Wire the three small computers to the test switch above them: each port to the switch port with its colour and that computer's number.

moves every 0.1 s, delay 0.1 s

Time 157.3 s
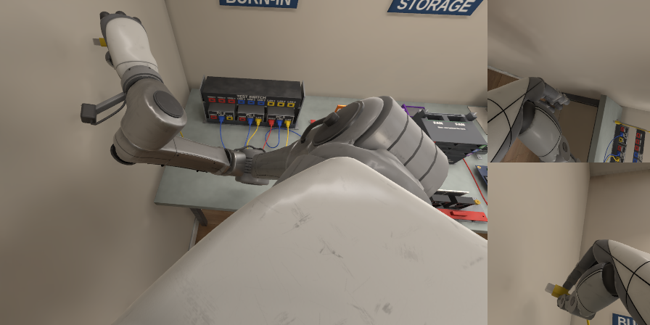C559 R431551355441540570506415553002t516537634i517562636m507548567r489547560e505625325 L430670218540485590556426462104t509510633i525388635m506387635r489387631e435592111 E453559

Rt501519494
Rt501519494
Rt501519494
Rt501519494
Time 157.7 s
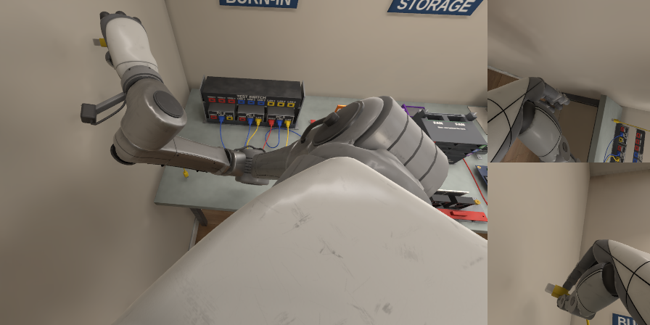C559 R431551355441540570506415553003t516536635i517562635m507548567r489547560e505625325 L430670218540485590556426462104t509510633i525388635m506387635r489387631e435592111 E453559

Rt502519494
Rt502520493i503482493
Rt502520493
Rt502520493
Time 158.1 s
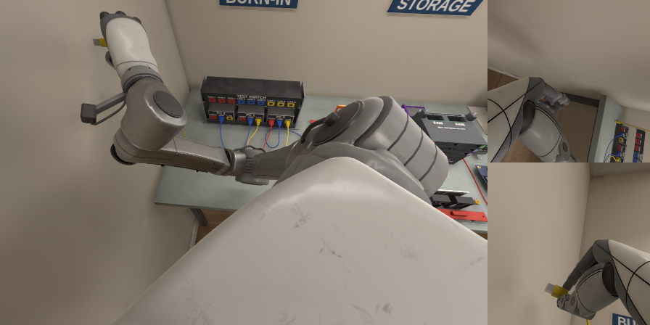C559 R431551355441540570506415553003t516536635i517562635m507548567r489547560e505625325 L430670218540485590556426462104t509510633i525388635m506387635r489387631e435592111 E453559

Rt501519494
Rt501519494
Rt501519494
Rt501519494
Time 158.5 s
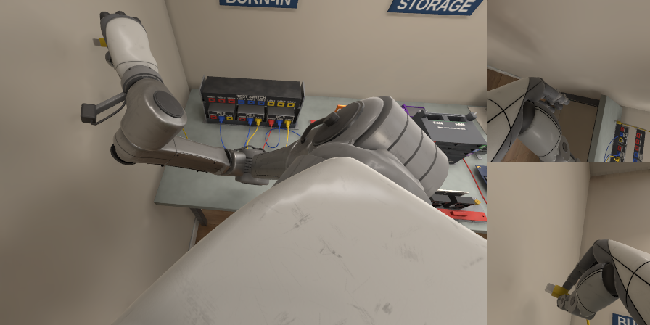C559 R431551355441540570506415553003t516536635i517562635m507548567r489547560e505625325 L430670218540485590556426462104t509510633i525388635m506387635r489387631e435592111 E453559

Rt501519494
Rt501519494
Rt502519494
Rt502519494
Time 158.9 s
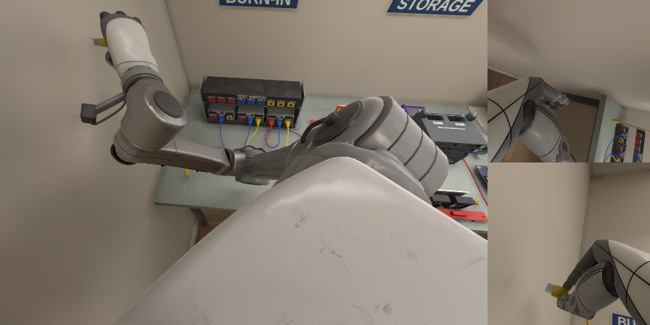C559 R431551355441540570506415553003t516536635i517562635m507548567r489547560e505625325 L430670218540485590556426462104t509510633i525388635m506387635r489387631e435592111 E453559

Rt502519494
Rt502519494
Rt502519494
Rt502519494
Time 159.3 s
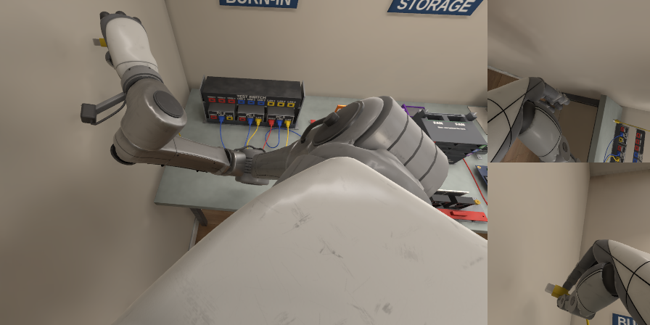C559 R431551355441540570506415553003t516536635i517562635m507548567r489547560e505625325 L430670218540485590556426462104t509510633i525388635m506387635r489387631e435592111 E453559

Rt502519494
Rt502519494
Rt502519494
R502502500t502519494
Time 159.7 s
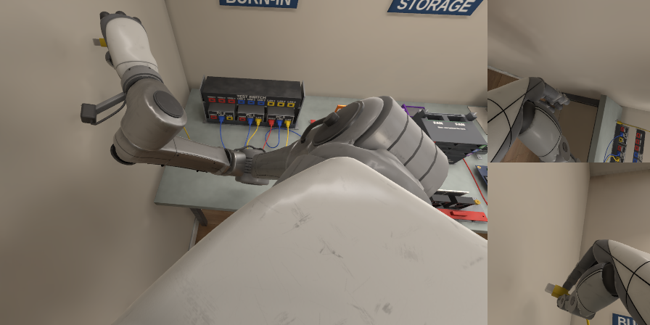C559 R431551355441540570506415553003t516536635i517562635m507548567r489547560e505625325 L430670218540485590556426462104t509510633i525388635m506387635r489387631e435592111 E453559

R502511500500501500500t502519494
R503520499500503500500t502519494
R508528497499505500500t502519494e521512487
R515533495497506499500t502519494
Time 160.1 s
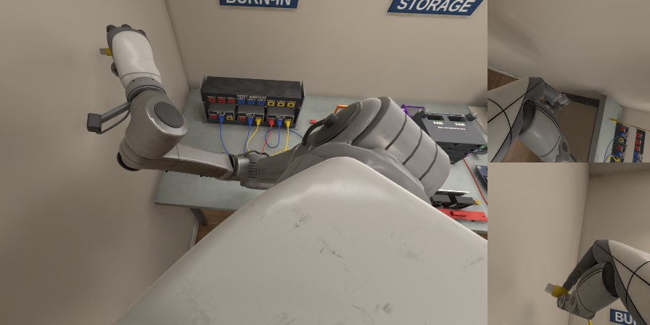C559 R431558355443540572508415553003t516536635i517562635m507548567r489547560e509627322 L430670218540485590556426462104t509510633i525388635m506387635r489387631e435592111 E453559

R526534494494508497500t502520493e523513482
R533533492491510496500t502524491i504477490e521509490
R537532493490512497500t503528489i505474488e518508487
R538532495489513497500t503531487i505470485e516511477
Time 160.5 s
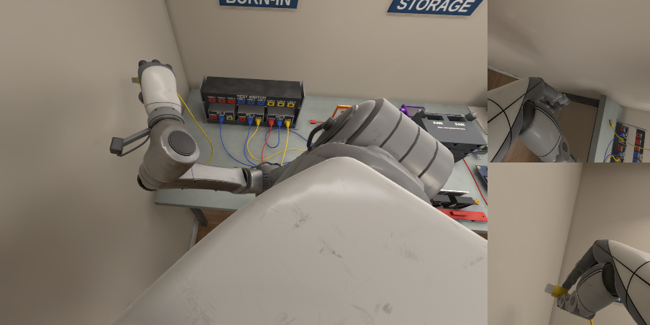C559 R443573352454549574512420559002t516537635i520562636m507548567r489547560e519632316 L430671218540485590556426462104t509510633i525388635m506387635r489387631e434592111 E453559

R535532497488513497500t504534484i503467481e512511472
R533531499487514498500t505538481i507464479e509509472
R531531501487515499500t505538481e507507474
R530532503487515500500t505538481i507464479e506507470
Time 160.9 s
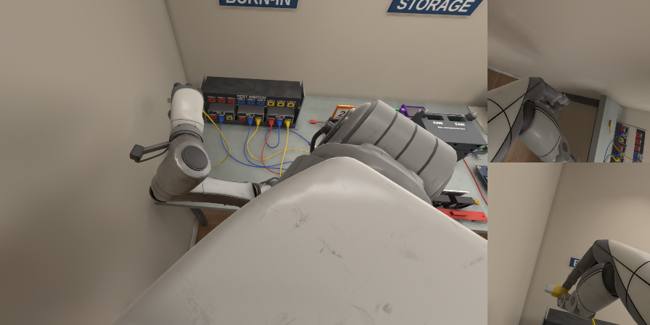C559 R458588351470563572523432569001t516537634i517561635m507548567r489547560e526637305 L430671218540485590556426462104t509510633i525388635m506387635r489387631e434592111 E453559

R529532506488515500500t505538481e505507467
R526532508488514501500t505538481e504505472
R524532510488514502500t505538481e503503480
R521531511489515502500t505538481e499501485
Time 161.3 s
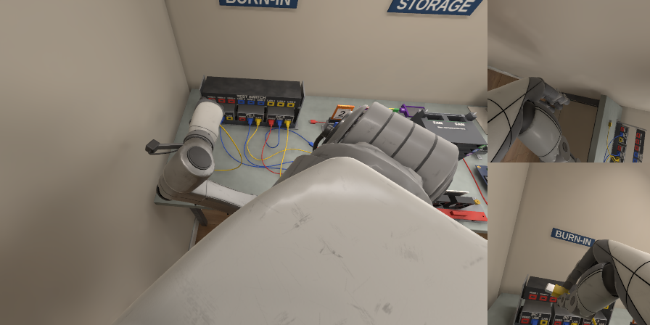C559 R470603353484575564539445574001t516537634i518562635m507548567r489547560e529639292 L430670218540484590556426462104t509510633i525388635m506387635r489387631e434592111 E453559

R518528513490516503500t505538481e494500488
R515527514491516504500t505538481e490500491
R512526515491515504500t505538481e487500494
R511525516491515504500t505538481e484499497
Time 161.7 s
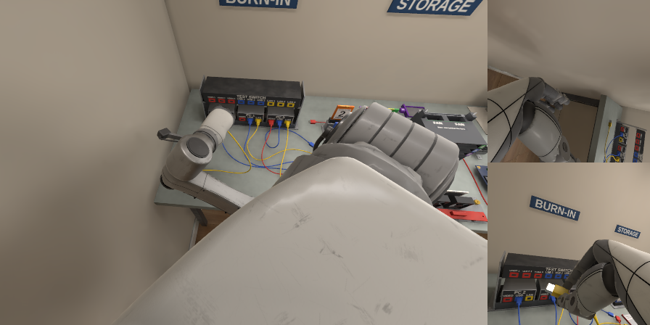C559 R478616359494583555559459569001t516538634i518562635m507548567r489547560e528640287 L430671218540485590556426462104t509510633i525388635m506387635r489387631e434592111 E453559

R510524517492515505500t505538481e484498500
R509525518492516506500t505538481e487498508
R508524519492516506500t505538481e487497511
R507524519493515506500t505538481e488497513
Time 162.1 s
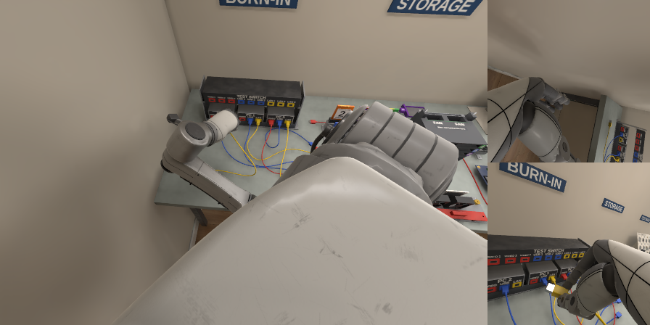C559 R482628366498589545577473558001t516538634i518562635m507548567r489547560e522639287 L430671218540485590556426462104t509510633i525388635m506387635r489387631e434592111 E453559

R506524520494515507500t505538481e487497512
R505525521494516507500t505538481e487496514
R503526522495516506500t505538481e485495515
R501526523497516505500t505538481e483494515
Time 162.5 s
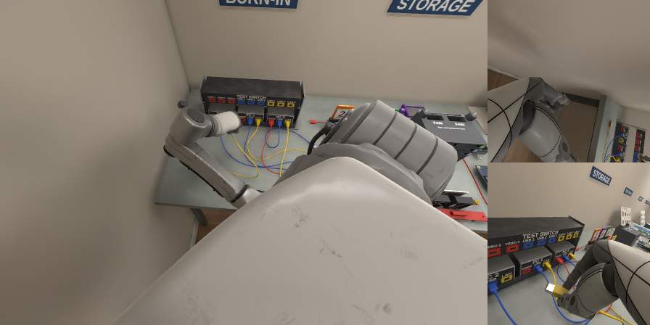C559 R483639375499593536591486539001t516538634i518562635m507548567r489547560e516638293 L430671218540485590556426462104t509510633i525388635m506387635r489387631e434592111 E453559

R499527524498517504500t505538481e481493517
R497527525498518504500t505538481e478491519
R496526526498517505500t505538481
R495525527499516505500t505538481
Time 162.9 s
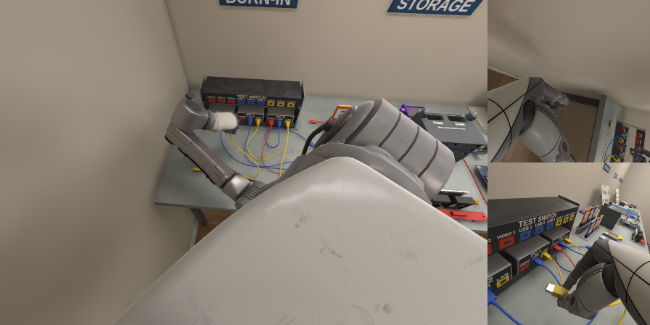C559 R482652385502595532599493514001t516538634i518562635m507548567r489547560e508634300 L430670218540485590556426462104t509510633i525388635m506387635r489387631e434592111 E453559

R496525527499516504500t505538481
R497524526499513503500t505538481
R498521523500508503500t505538481
R500517520501505502500t505538481
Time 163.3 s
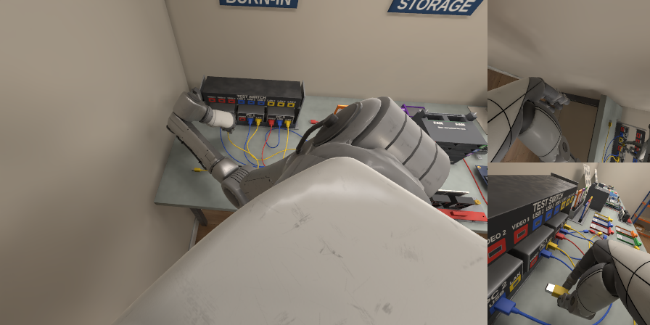C559 R480663397504595530600498492001t516538634i518562635m507548567r489547560e498628310 L430670218540485590556426462104t509510633i525388635m506387635r489387631e435592111 E453559

R502514517t505538481
R502510513500500501500t505538481
R502504507t505538481
Rt505537482i507464480
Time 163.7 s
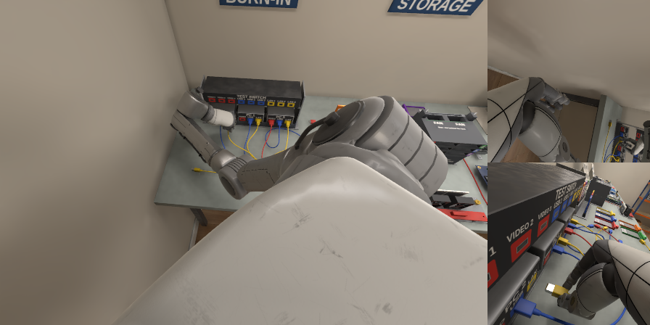C559 R480669404504595530599499489001t516538634i518562635m507548567r489547560e496625317 L430670218540485590556426462104t509510633i525388635m506387635r489387631e435592111 E453559

Rt504530488i506471486
Rt503522492i504478491m500501499r500500499
Rt502518494i503482493
Rt502518494
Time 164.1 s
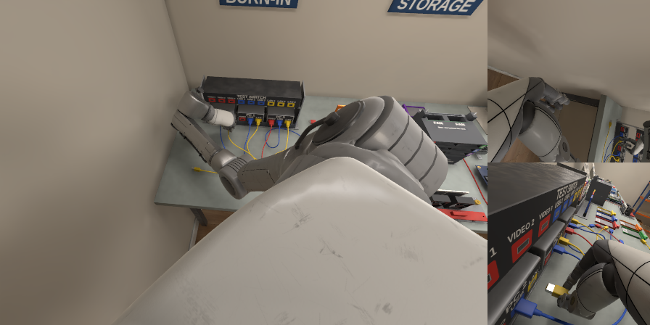C559 R480669404504595530599500489002t516537634i517562636m507549567r489547559e496625317 L430670218540485590556426462104t509510633i525388635m506387635r489387631e435592111 E453559

Rt502518494m500500501r500500501
Rt502519494
hold
hold
R501499507t504526489i505475488r500499500
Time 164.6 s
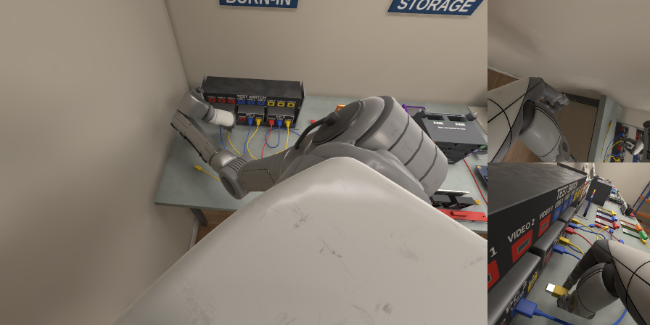C559 R480669404504595530599500489003t516537635i517562636m507549567r489547560e496625317 L430670218540485590556426462104t509510633i525388635m506387635r489387631e435592111 E453559

R501499514500501501500t504528488i505473487
R501500514t504529488
R502499510t504528488i505473487
R502499506t504528489
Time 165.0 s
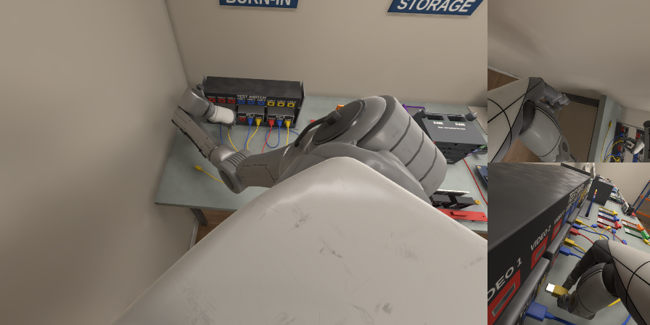C559 R480669408503595530599500488002t516537634i518562635m507549567r489546560e495622321 L430670218540485590556426462104t509510633i525388635m506387635r489387631e435592111 E453559

R502499504t504528489
R502499503t504528489
R501499504t504528489
R501500505t504528489
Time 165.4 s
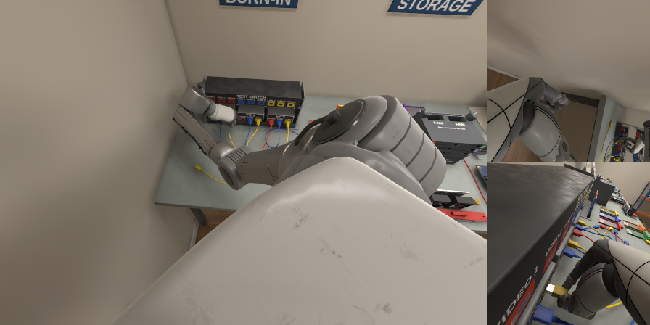C559 R481669410503595530599500488002t516537634i518562635m507549567r489546560e495621323 L430670218540485590556426462104t509510633i525388635m506387635r489387631e435592111 E453559

R502500505t504531487i505470485
R502500505t505536483i507465481
R502500505t506542478i508461476
R503500506t507546474i510457471
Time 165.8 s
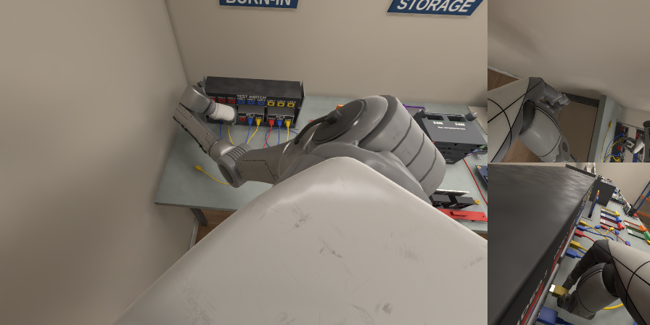C559 R481669412503595530599500488002t516537634i518562635m507549567r489546560e495620324 L430670218540484590556426462104t509510633i525388635m506387635r489387631e435592111 E453559

R503500507t508550469i511453466
R503501508t509553464i513450460
R504501508t509552465i513449460
Rt508550466
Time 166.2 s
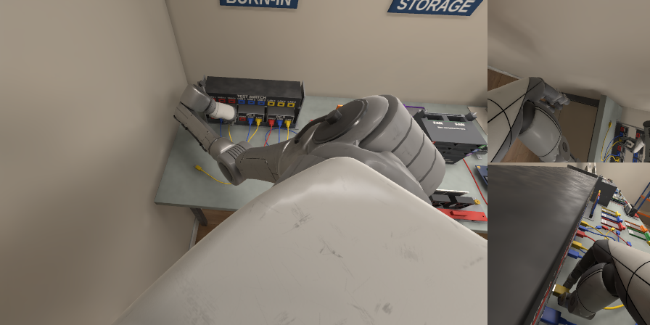C559 R481669414503596529599500488001t517540633i517563635m507549567r489546560e495620326 L430671219540484590556426462104t509510633i525388635m506387635r489387631e435592111 E453559

Rt508549467
Rt508549468
Rt508549468
Rt506539479i510456474
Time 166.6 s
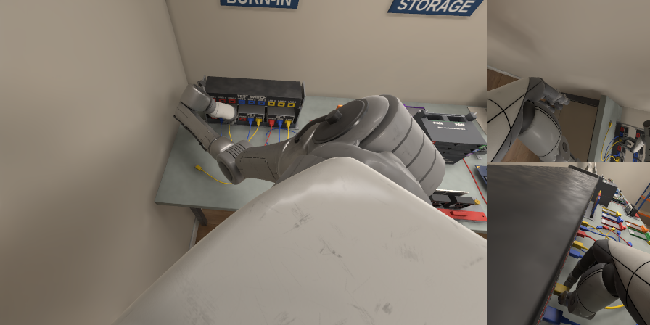C559 R481670414503596529599500489000t517540633i517564634m507549567r489546560e495619327 L431671219540484590556426462104t509510633i525388635m506387635r489387631e435592111 E453559

R505500502t502515495i503483495
R505500499t500500499i500501500
R504500498t500501499
R504500499t500502499i499503500
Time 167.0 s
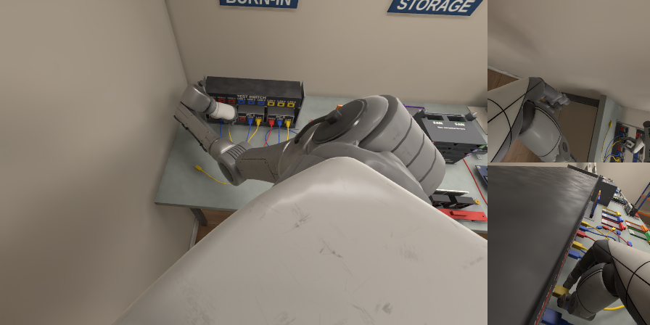C559 R481669413503595530599501488004t516536634i517564635m507549567r489546560e495620325 L431670218540485590556426462104t509510633i525388635m506387635r489387631e435592111 E453559

R504498498
R504496497t501502499i500503500
R503493496t501504499i500501500
R503490494t501505498
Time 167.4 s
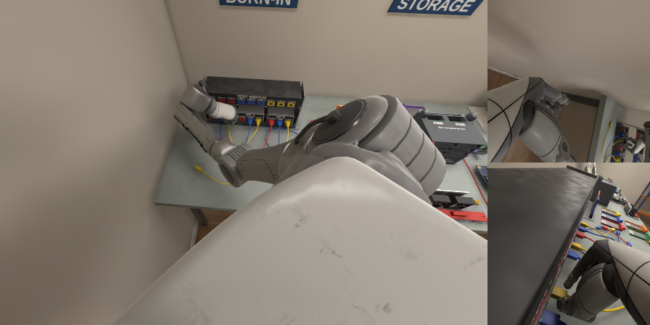C559 R482668412503595530599501488008t516534634i517567635m507549567r489546560e495621324 L430670218540485590556426462104t509510633i525388635m506387635r489387631e435592111 E453559

R502488492i500498500
R500486490t500500499i500499500m500500502r500499502
R495486483499496500500t499494501i500501500m500497504r500499505
R490488475499492500500i500503501m500499504r501497507
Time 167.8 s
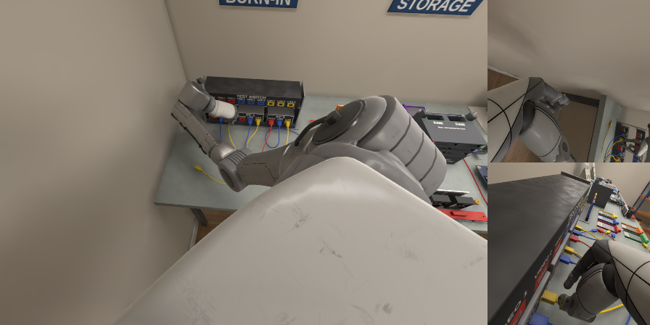C559 R481663408503595530599501489004t517538632i517566635m507549568r489546561e495622321 L430670218540485590556426462104t509510633i525388635m506387635r489387631e435592111 E453559

R487492470498487500500t499495502i499503501m499499507r501498507
R486495468497484499500r500499506
R486499468497482499500m500500503r500500504e515514476
R486503468497482500500m500500502e520514479
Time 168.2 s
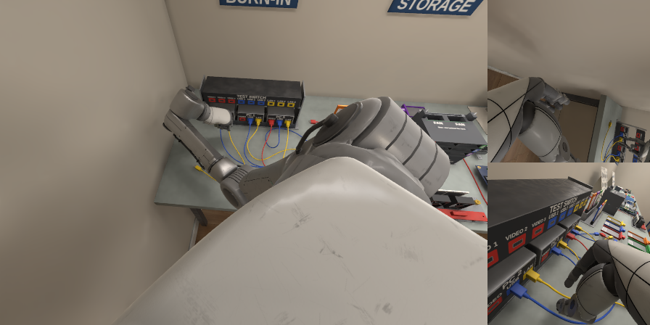C559 R475660395497596527599500510011t515531634i516570636m507547576r489543570e497628310 L430670218540484590556426462104t509510633i525388635m506387635r489387631e435592111 E453559

R486504469497481500500m500500502e519512480
R486504469497481499500e519511482
R486505469497482499500m500500502e519509485
R486505469497482499500m500500502e517508484
